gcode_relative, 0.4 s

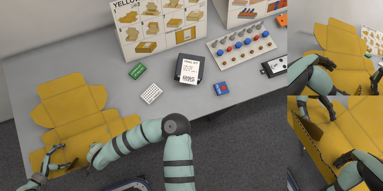R 376 -48 877, -38 -1 -92, 90 22 -38, 58, tips 13 2 106, 16 73 106, 4 74 105. L 430 81 892, 6 -89 -45, -100 -6 0, 68, tips 13 0 105, 18 -80 105, 4 -81 105. Base. Camera 281 -213 1932, 26 -9 -96, -34 -94 0

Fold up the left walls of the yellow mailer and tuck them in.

T1 G91 G1 X0.9 Y0.6 Z0.2 A0.0 B0.0 C0.0 S68.0
T1 M100 (thumb) -0.1 -4.3 -0.8
T1 M100 (index) -0.5 2.8 -0.6
T1 M100 (middle) 0.2 2.2 0.3
T2 G91 G1 X24.2 Y90.6 Z1.2 A-2.7 B0.2 C-2.0 S69.4
T2 M100 (thumb) -2.3 2.1 -0.1
